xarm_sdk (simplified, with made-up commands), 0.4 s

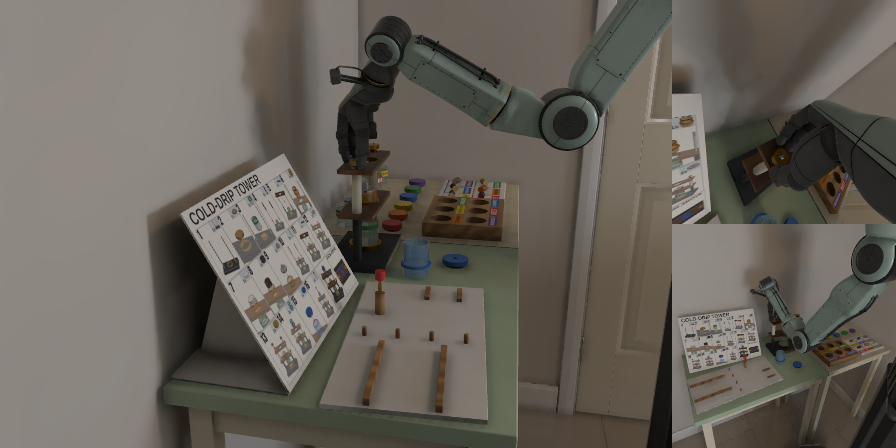R 548 -367 246, 0 0 -100, -5 -100 0, 36, tips 19 28 149, 31 84 150, 8 83 150, -13 48 79. Base. Camera 1053 879 529, -33 -89 -30, -94 35 -1
arm.set_servo_cartesian([548.4, -366.7, 246.0, -179.9, 0.2, -2.6])
arm.set_gripper_position(265)
arm.move_thumb(19.0, 28.4, 148.8)
arm.move_index(30.7, 83.7, 149.6)
arm.move_middle(7.6, 83.3, 149.8)
arm.move_ring(-13.4, 48.1, 79.1)
base.move(0.0, 0.0, 0.0)

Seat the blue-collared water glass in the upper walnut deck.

arm.set_servo_cartesian([518.5, -342.2, 286.3, -180.0, 0.0, 1.1])
arm.set_gripper_position(436)
arm.move_thumb(19.9, 15.5, 148.8)
arm.move_index(30.7, 96.4, 149.6)
arm.move_middle(8.4, 96.3, 149.8)
arm.move_ring(-13.4, 48.1, 79.3)
